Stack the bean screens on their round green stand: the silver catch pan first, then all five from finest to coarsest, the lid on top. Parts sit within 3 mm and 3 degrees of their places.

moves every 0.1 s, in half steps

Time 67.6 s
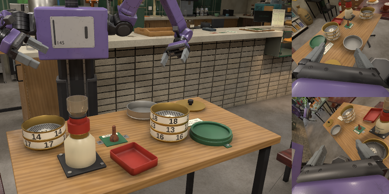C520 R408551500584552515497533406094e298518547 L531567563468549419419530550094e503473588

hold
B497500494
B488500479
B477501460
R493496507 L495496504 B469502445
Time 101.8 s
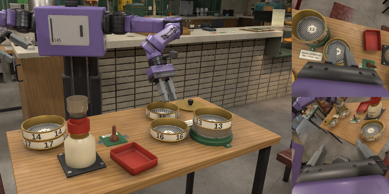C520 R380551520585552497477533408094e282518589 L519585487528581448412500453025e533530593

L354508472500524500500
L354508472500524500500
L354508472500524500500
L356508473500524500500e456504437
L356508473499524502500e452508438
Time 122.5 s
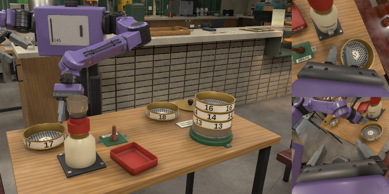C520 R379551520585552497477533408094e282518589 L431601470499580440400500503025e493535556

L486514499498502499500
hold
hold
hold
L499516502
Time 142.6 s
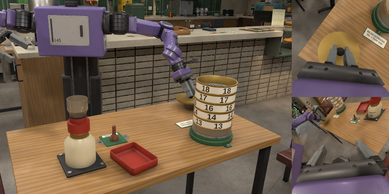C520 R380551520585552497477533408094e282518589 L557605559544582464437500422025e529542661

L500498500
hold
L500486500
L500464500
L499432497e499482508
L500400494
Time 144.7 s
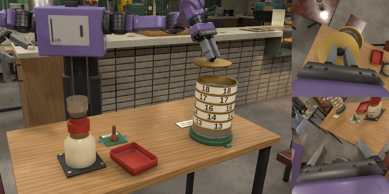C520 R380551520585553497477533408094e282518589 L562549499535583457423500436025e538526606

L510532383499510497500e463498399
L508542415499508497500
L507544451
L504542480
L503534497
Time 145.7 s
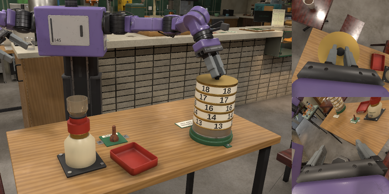C520 R380551520585552497477533408094e282518589 L563561485534583455420500439025e533528592

hold
hold
L499500502500500500521
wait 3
L500500500
hold
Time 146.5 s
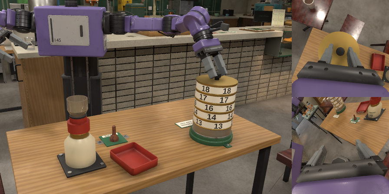C520 R380551520585552497477533408094e282518589 L563561485534583455421500439046e533528592

hold
L499478502
L494456509
L477436532
L456430558
L436438584
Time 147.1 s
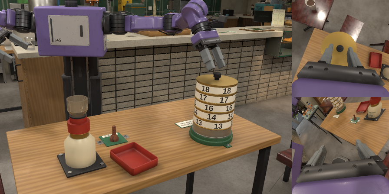C520 R380551520585552497477533408094e282518589 L560553488534582455420500439046e534526595

L424450599
L419462606
L423470603
L436476584
L451484562
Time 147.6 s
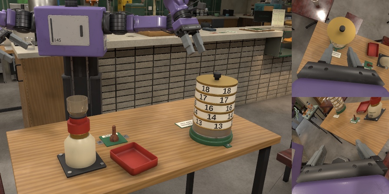C520 R380551520585552497477533408094e282518589 L546544508535582455420500439046e539527611

L470490538
hold
hold
hold
hold
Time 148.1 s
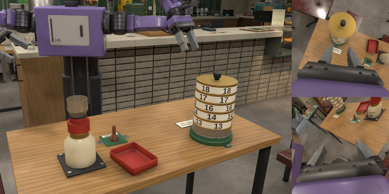C520 R380551520585552497477533408094e282518589 L542543513535582455420500439046e540527614

hold
hold
hold
hold
hold
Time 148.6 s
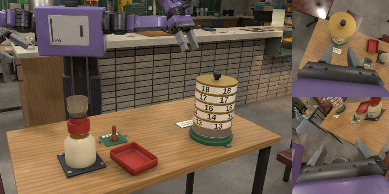C520 R380551520585552497477533408094e282518589 L542543513534583455421500439046e540527614

done
